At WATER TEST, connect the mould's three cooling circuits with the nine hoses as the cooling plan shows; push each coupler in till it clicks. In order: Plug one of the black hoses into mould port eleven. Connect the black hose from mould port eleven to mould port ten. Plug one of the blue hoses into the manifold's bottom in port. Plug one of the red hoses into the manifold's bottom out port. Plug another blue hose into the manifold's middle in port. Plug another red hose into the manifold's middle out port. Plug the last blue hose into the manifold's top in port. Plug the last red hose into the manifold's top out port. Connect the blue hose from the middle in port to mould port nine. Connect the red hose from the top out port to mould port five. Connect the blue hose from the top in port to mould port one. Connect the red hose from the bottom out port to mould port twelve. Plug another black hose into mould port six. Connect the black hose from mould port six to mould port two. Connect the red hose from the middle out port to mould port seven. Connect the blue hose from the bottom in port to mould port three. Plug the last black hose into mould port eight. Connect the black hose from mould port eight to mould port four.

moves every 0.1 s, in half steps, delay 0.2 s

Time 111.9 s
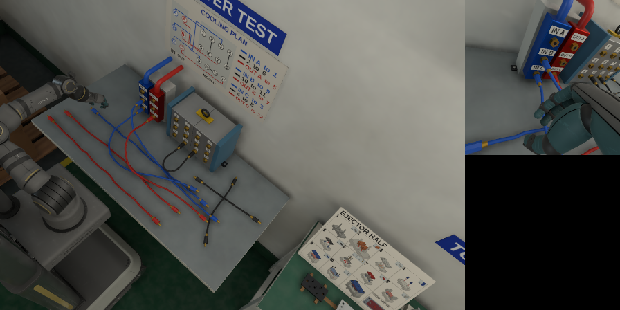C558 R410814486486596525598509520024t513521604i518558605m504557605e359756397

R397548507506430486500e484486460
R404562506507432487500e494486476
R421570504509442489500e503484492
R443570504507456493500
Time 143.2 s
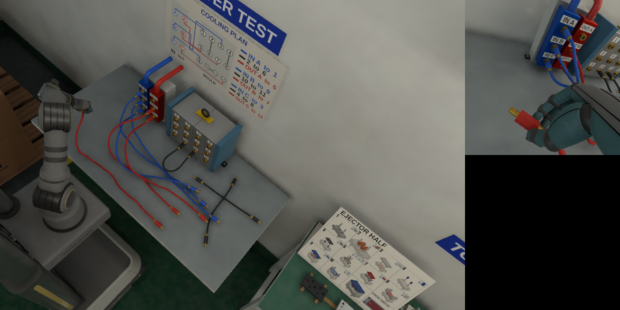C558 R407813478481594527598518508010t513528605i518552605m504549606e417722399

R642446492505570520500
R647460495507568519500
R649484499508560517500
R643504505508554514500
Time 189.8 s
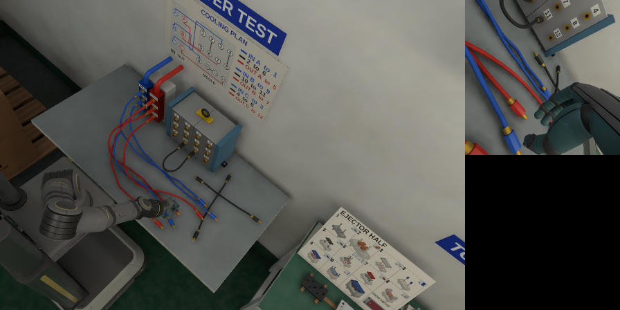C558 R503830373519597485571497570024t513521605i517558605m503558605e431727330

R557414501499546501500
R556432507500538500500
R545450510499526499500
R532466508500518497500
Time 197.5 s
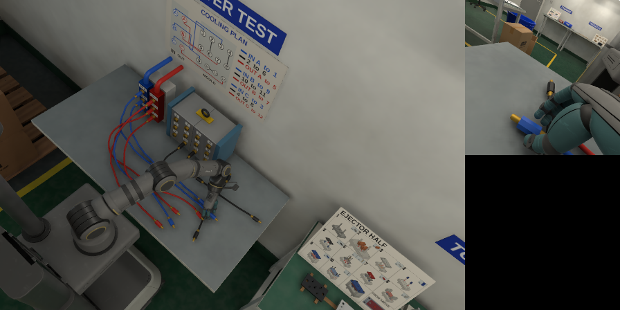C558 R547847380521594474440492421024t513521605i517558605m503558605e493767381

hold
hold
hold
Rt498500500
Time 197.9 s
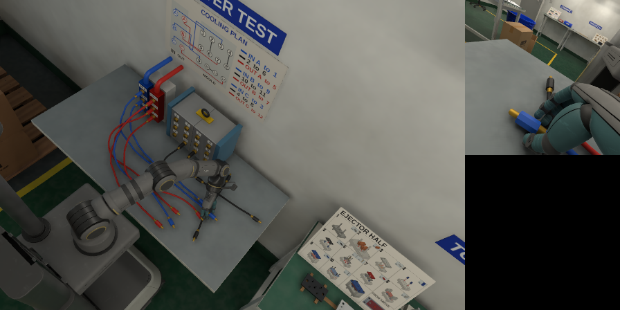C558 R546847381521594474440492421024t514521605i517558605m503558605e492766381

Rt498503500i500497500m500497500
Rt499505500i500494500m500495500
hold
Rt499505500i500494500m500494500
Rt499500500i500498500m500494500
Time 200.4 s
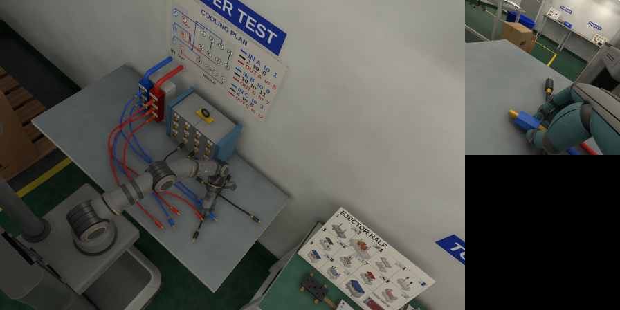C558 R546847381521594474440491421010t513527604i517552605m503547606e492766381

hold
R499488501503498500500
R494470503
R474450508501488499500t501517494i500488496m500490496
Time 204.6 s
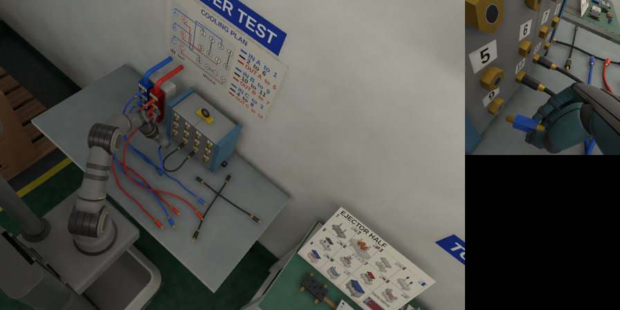C558 R491836460513588546573523435009t512526605i517550605m504544607e446739397

R500504497516512485500e432516510
R500500500514508489500
hold
hold
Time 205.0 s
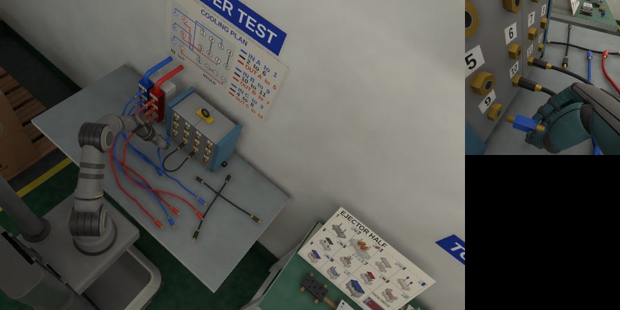C558 R491836460525581553570523432009t512526605i517550605m504544607e436741398

hold
hold
R504500502501500499500
R507502507e491512505
R510502510e490514507
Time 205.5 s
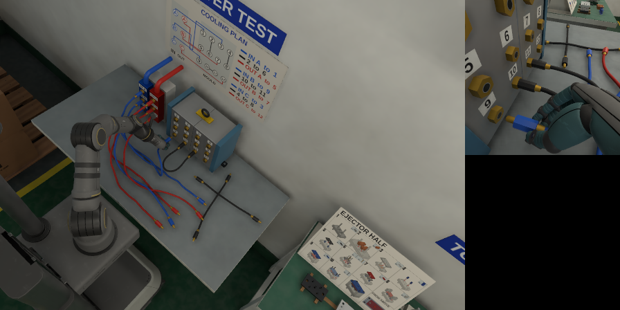C558 R491836460526579555569524432009t512526605i517550605m504544607e435741398

R510500510501500499500
R510498507
R508498506e496508504
R508500506e494510506
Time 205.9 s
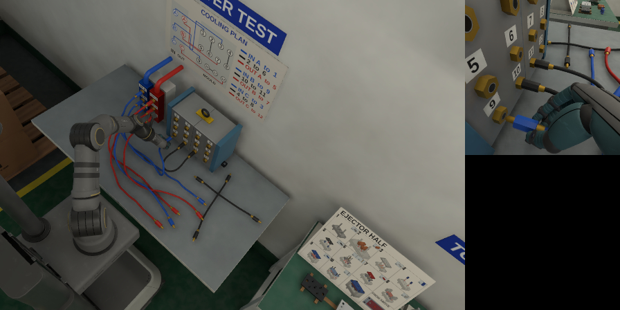C558 R492836462527579556570524432009t512526605i517550605m504544607e434743399

R506500506e493510504
R506500503e496506504
hold
Rt502519494m500491496
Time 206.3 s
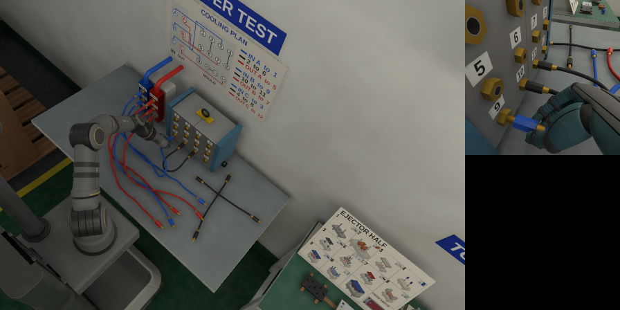C558 R493836463527578556570524432009t512526605i517550605m504544607e433744400

Rt502522492i500487495m500490495
Rt503524491i500486494
R503498500t503521492i499487495
Rt503518494i499489496m501492495
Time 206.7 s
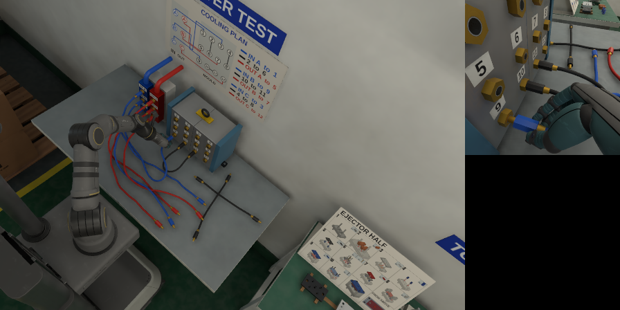C558 R493836463527578556570524432008t512526605i518550605m503544607e433744400

hold
Rm502492496
hold
Rt503519494m502491496
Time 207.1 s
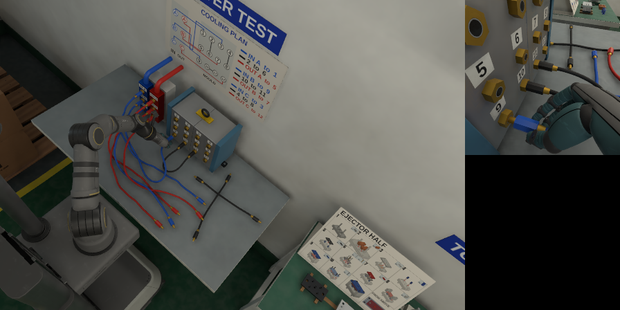C558 R493836463527578556570524432008t512526605i518550605m502544606e433744400

Rt503521492i498487495m501490495
Rt503523491i498486494m500489494
R503500503t503525491i498485494
R506500506
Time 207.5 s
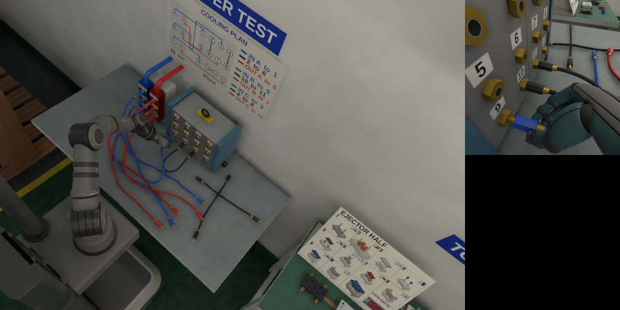C558 R493836463527578556570524432008t512526605i518550605m504544607e433744400

R507500507t503519494i500488496m502492496
hold
Rt504522492i500486495m503491495
Rt503524491i499485494m501489495
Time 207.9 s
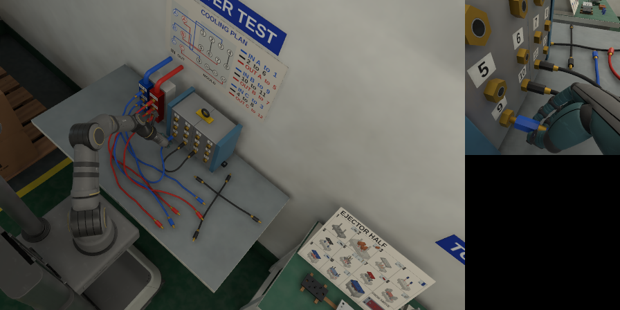C558 R494836464527578556570524432008t511526605i517551606m502544607e433745400

Ri499484494
hold
Rt504524491
Rt503519493i499489495m503495496
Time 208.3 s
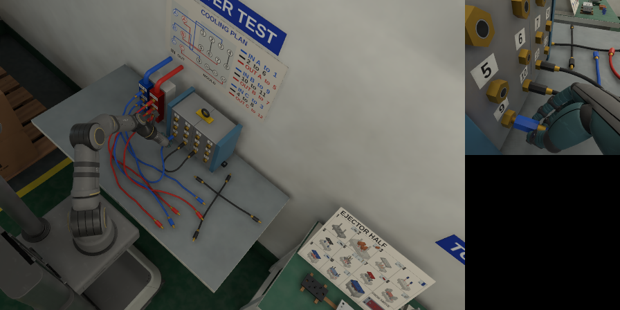C558 R494836464527578556570524432007t511526605i518550606m501543607e434745400

Rt502506497i499499498m502506499
Rt502496499i500506499m501512499
Rt502494500i500506500m500509498
Rt502493501i500505500m500512499
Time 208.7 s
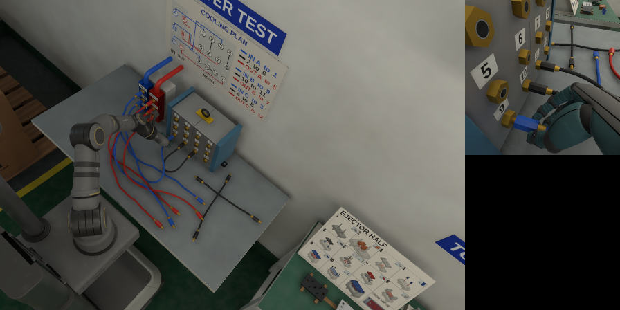C558 R494836464527578556570524432010t511527604i518553605m502547606e434745400

Rt500496501m501507500
Ri500501500m501503500
R501498499499500501500m501500500e494504500
R503498500494496506500t500501500e500502500
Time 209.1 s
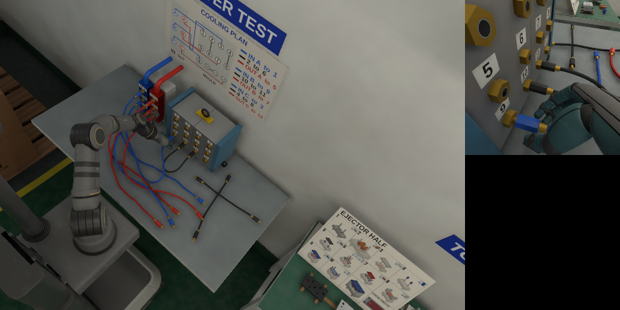C558 R494836464527578556570524432025t513521605i518558605m503558605e434745400

R504498502487492510500
R506496500483490514500
R506498500481488515500
R504496502483488517500
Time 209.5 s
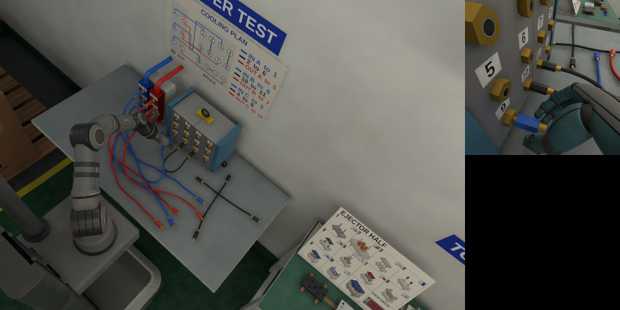C558 R494836464523582553571523433024t513521605i518558605m503558605e436745400

R504498502483488517500
R506496503483488517500
R506498503481488515500
hold
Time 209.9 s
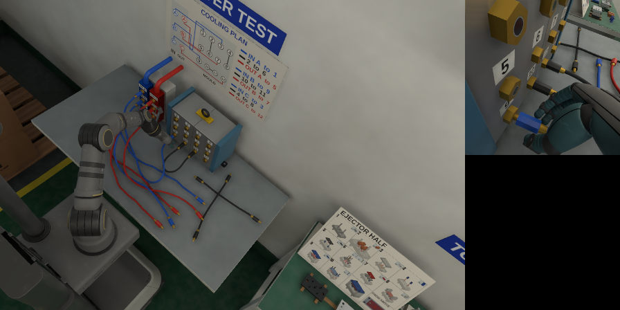C558 R494836464511589544573523436024t513521605i518558605m503558605e442744400

R501500499494496506500
R500500497499498501500
R501498499
hold
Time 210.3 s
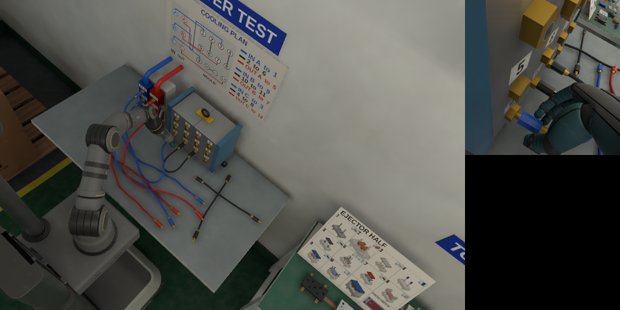C558 R495836464504592538575523438024t513521605i518558605m503558605e445745400

hold
R504498499499498501500
R507496502499496501500
R507496502499496501500
hold
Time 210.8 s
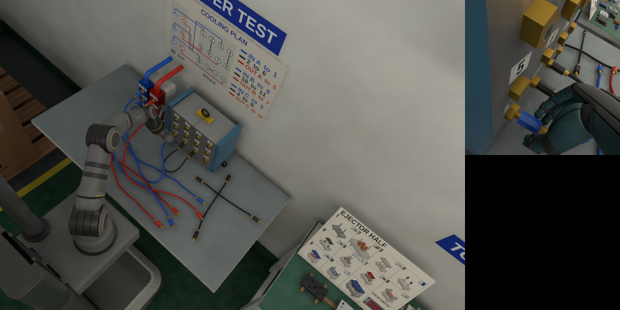C558 R495836464503593538575522438024t513521605i518558605m503558605e446745400

hold
hold
Rt500505500i500496500m500495500
hold
Rt500505500i500496500
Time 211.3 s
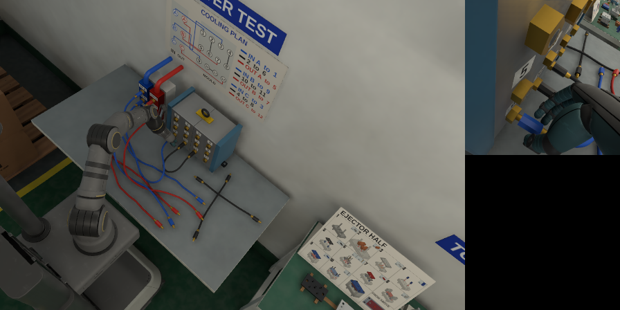C558 R495835465503593537576522439022t513522605i518557605m503557605e446745400

Rt500505500i500496500m500495500
Rt500500499i500496500m500497500
Ri500497500m500501500
Rt501509498i500496499m500498499
Rt501518495i499492497m500495498
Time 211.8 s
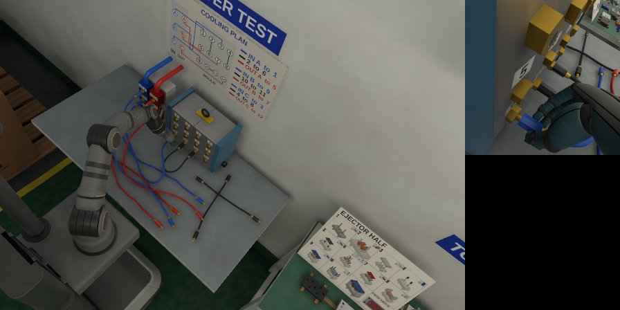C558 R495835465503593537576522439015t513525605i518552606m503553606e446745400

Rt502521493i499490496m500494497
Rt501516495i499491497m500495498
Rt501515495
Ri500491497
R503500500
R503500503501504499500
R503500506
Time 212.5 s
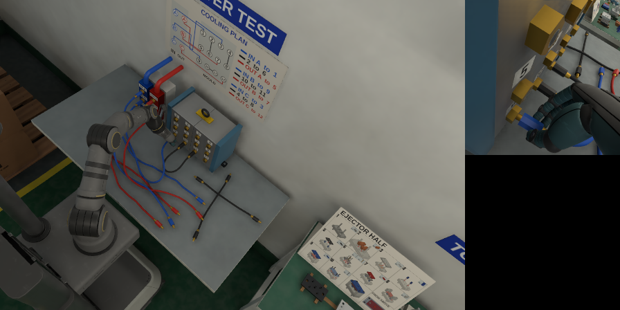C558 R495835465503593537576522439012t513528604i518552605m503553605e446745400

R505500511i499490497m501494498
R508500514t503517494i499489496m501493497
R508498517t504519493i499487495m501492497
R508498517t505520492
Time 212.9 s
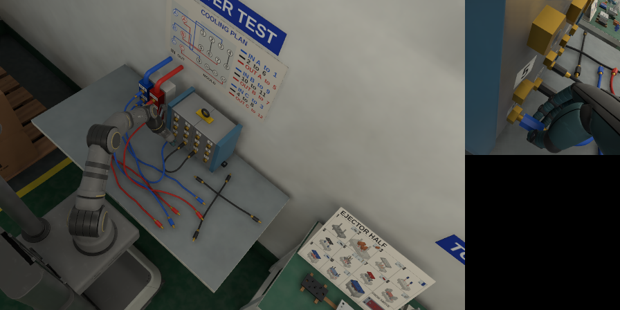C558 R496835466504593537575522438012t511528604i517552605m503553605e446747401

hold
R503500509t506520492
R497500497
R496500490
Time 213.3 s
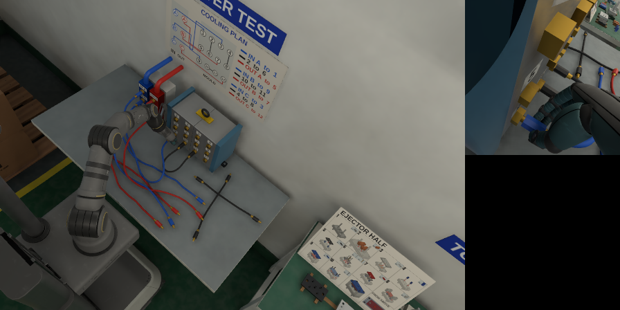C558 R496835466504593537575522437012t510529604i517553605m503554605e446748401

hold
Rt505517494i500488496
R499500496t504519493
Rt504520492i500487495m500492496
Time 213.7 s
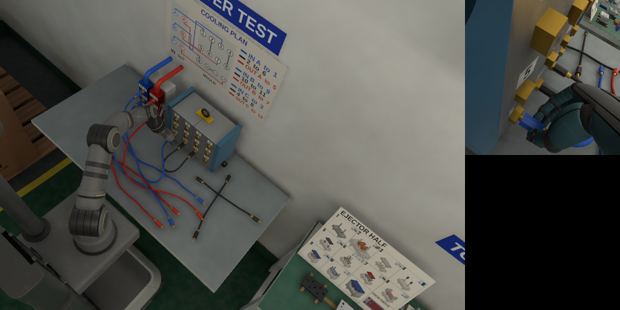C558 R495835466504592538575522438012t513528604i517552605m504553605e446746401

hold
Rt502512496i500493497m500495498
Rt500501500i499499500m500499500
Rt500499500i499501500m500501500
Rt500499500i499502500m500502500
Rt500499500i500502500m500503500
Rt499498500i500503500m500503500
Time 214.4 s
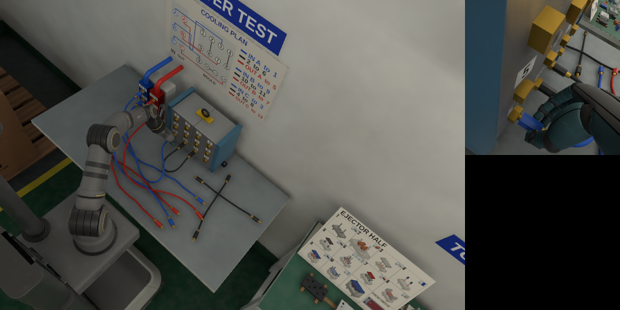C558 R495835465504592538575522438016t513525605i517554605m504555605e445746401

Rt499496499i500503500m500503500
Ri500502500
Rt500497500
hold
R500500497
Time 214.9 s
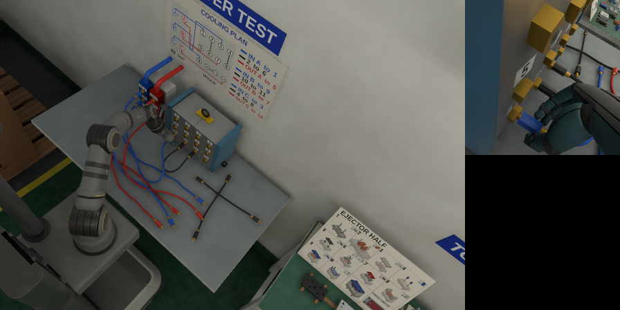C558 R495836465504593538575522438022t513522604i517557605m504558605e445746401

R500502494
R499502493
hold
hold
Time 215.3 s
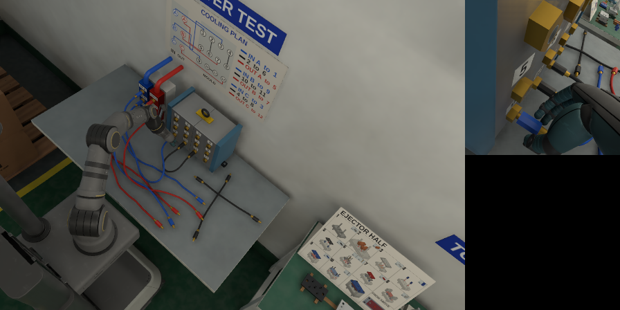C558 R495836465504592538575522438024t513521605i517557605m504558605e445745401

hold
Rt500503500i500499500m500497500
Rt500506500i500496500m500495500
Rm500495500
Rt500505500i500496500m500495500
Rt500499500i500496500m500495500
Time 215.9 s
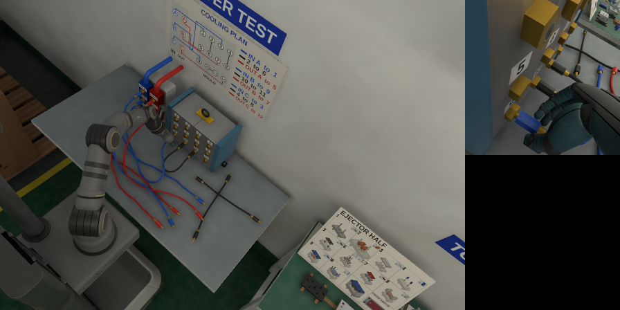C558 R495836464504592538575522438018t513524605i517555605m504555606e445745400

Rt500499500i501500500m500495500
Ri500501500m500494500
Rm500494500
Rt501509498i500495499m500498498
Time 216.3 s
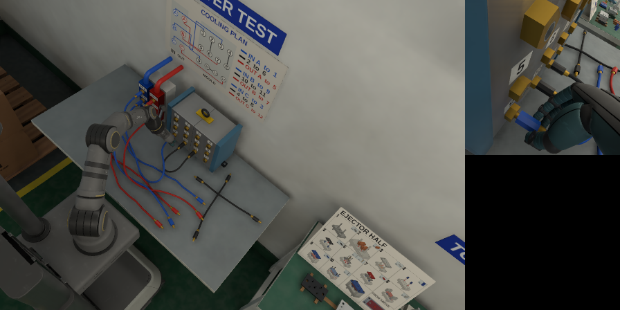C558 R495836464504593538575522438014t513524605i518553605m504549606e445745400

Rt501516495i500489497m500496497
Rt502521493i499487496m500495496
Rt501517494i499490497
Rt501515495m500495498
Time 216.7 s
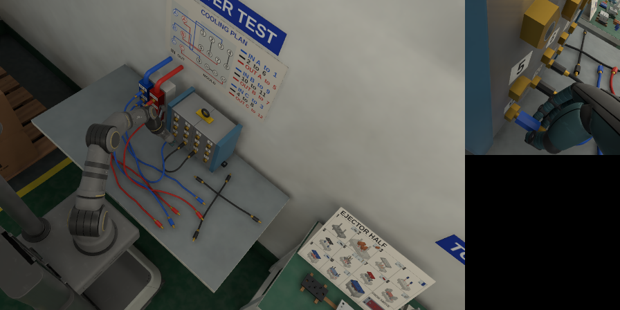C558 R495836464504592538575522438011t513526604i518552605m504548605e445745400

R503498503
R506496506
R508496512
R510496516t503518494i500488496m501494497
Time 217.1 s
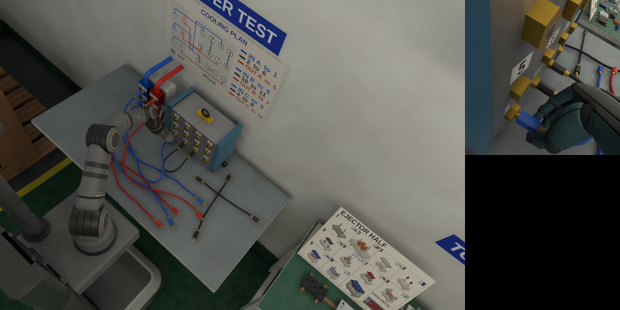C558 R495836465504593537575522438011t512527604i517552605m503548606e445746401

R511496520t503520493i500487495m501493497
R511496523503500500500t504521492i500485495m501492496
R509498521
R505496517
